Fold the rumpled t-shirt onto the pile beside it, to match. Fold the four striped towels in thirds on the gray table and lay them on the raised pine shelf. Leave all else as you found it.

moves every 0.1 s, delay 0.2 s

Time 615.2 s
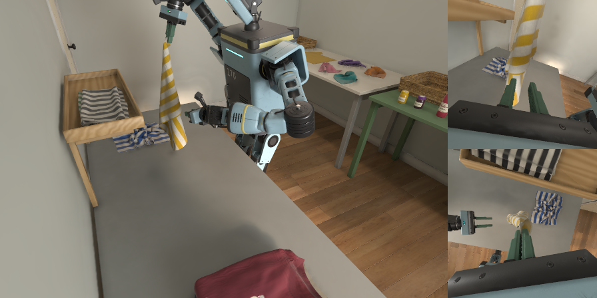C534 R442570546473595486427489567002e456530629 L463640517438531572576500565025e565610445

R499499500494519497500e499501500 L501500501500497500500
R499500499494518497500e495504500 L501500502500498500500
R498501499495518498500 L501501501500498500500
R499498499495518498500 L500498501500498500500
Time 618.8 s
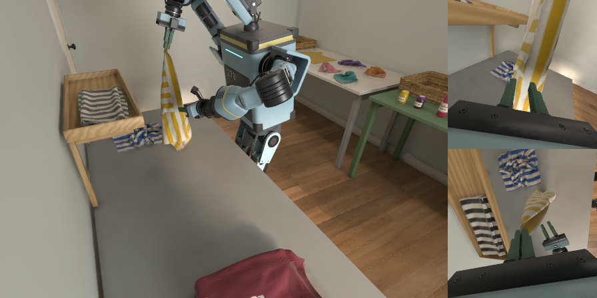C534 R439576545472595486585531543002e458529629 L453639526426531560563500578025e541584447

hold
hold
hold
hold
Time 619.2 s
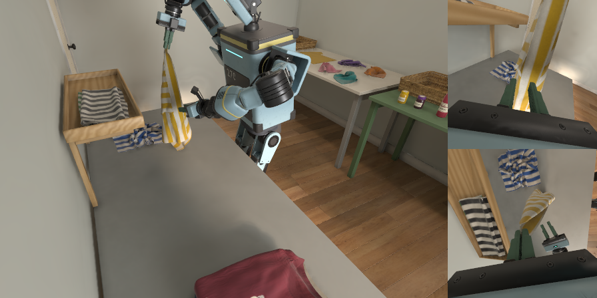C534 R439576545472595486585531543002e458529629 L453639526426531560563500578025e542584447

hold
hold
hold
hold
hold
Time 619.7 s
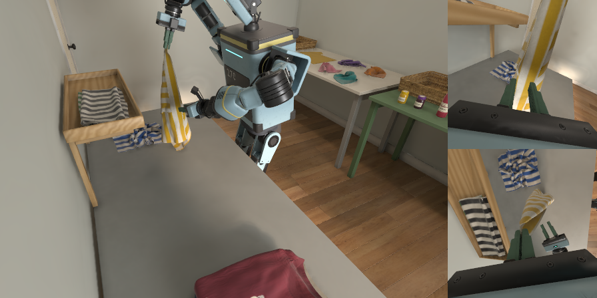C534 R439576545472595486585531543002e458529629 L453639526426531560563500578025e542584447

hold
hold
hold
hold
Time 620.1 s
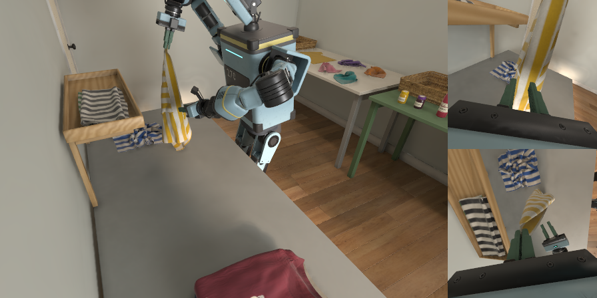C534 R439576545472595486585531543002e458529629 L453639526426531560563500578025e542584447

hold
hold
hold
hold
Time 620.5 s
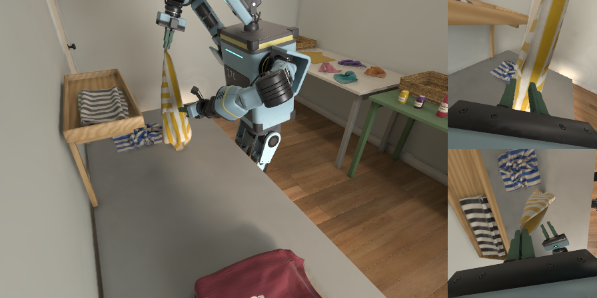C534 R439576545472595486585531543002e458529629 L453639526426531560563500578025e542584447

hold
L497500503500496500500
L494501505500492500500
L492501505499490500500
L492502505500490499500
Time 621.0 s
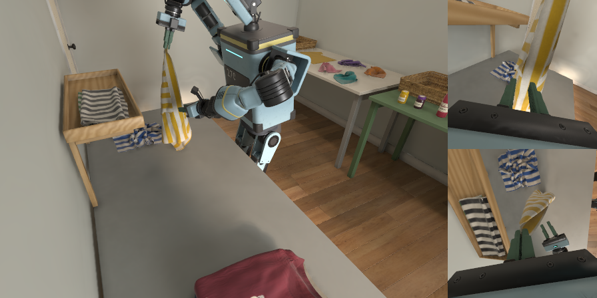C534 R439576545472595486585531543002e458529629 L453639527424531557560500580025e537579449

L492502505500490500500
L493502505500490500500
L493501505500490500500
L492501505500490500500
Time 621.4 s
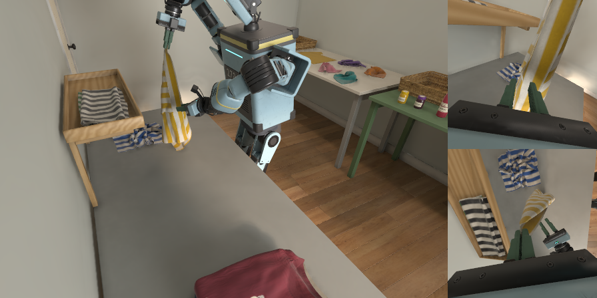C534 R439576545472595486585531543002e458529629 L449640529416531546548500588025e526574455

L493502505499490500500
L494502504499491500500
L496501503500495500500
hold
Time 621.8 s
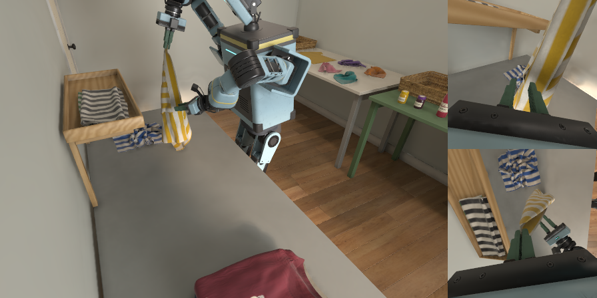C534 R439576545472595486585531543002e458529629 L446640531411531533534500594025e517572461

hold
hold
hold
hold
